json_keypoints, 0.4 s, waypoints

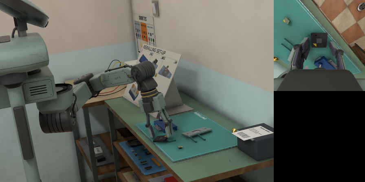R 595 -15 35, 14 -12 -98, -70 69 -18, 63. Camera 111 -1446 638, 26 92 -27, 95 -30 -11
{"arm": {"points": [578.0, -1.5, 152.5, 624.2, -43.9, 42.1, 566.0, 13.0, 27.0]}}

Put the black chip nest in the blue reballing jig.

{"arm": {"points": [578.3, -3.0, 147.1, 624.6, -45.3, 36.7, 566.4, 11.7, 21.6]}}
